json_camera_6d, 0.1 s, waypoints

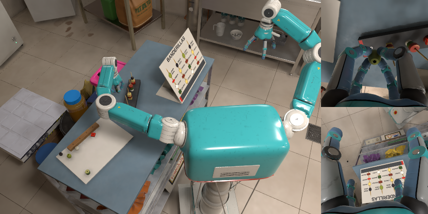R 500 -300 1330, 5 62 78, -100 6 2, 126, tips 0 -73 123, 72 0 123, 0 72 123, -72 0 123. L -258 -103 1573, 6 62 79, -49 -67 56, 18, tips 0 15 123, 15 0 123, 0 -16 123, -16 0 123. Base. Camera 1313, -5 -62 -78
{"right": {"position": [0.500, -0.300, 1.330], "rotation": [0.033, 0.780, -0.625, -0.998, 0.055, 0.017], "gripper": 0.126, "thumb": [0.000, -0.073, 0.123], "index": [0.072, 0.000, 0.123], "middle": [0.000, 0.072, 0.123], "ring": [-0.072, 0.000, 0.123]}, "left": {"position": [-0.258, -0.103, 1.573], "rotation": [-0.872, 0.418, -0.256, -0.486, -0.668, 0.563], "gripper": 0.018, "thumb": [0.000, 0.015, 0.123], "index": [0.015, 0.000, 0.123], "middle": [0.000, -0.016, 0.123], "ring": [-0.016, 0.000, 0.123]}, "base": [0.000, 0.000, 0.000]}

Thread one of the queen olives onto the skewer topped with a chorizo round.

{"right": {"position": [0.500, -0.300, 1.330], "rotation": [0.033, 0.780, -0.625, -0.998, 0.057, 0.018], "gripper": 0.126, "thumb": [0.000, -0.073, 0.123], "index": [0.072, 0.000, 0.123], "middle": [0.000, 0.072, 0.123], "ring": [-0.072, 0.000, 0.123]}, "left": {"position": [-0.212, -0.182, 1.605], "rotation": [-0.872, 0.414, -0.260, -0.486, -0.673, 0.558], "gripper": 0.004, "thumb": [0.000, 0.004, 0.117], "index": [0.000, 0.000, 0.115], "middle": [0.000, -0.001, 0.115], "ring": [-0.001, 0.000, 0.115]}, "base": [0.000, 0.000, 0.000]}
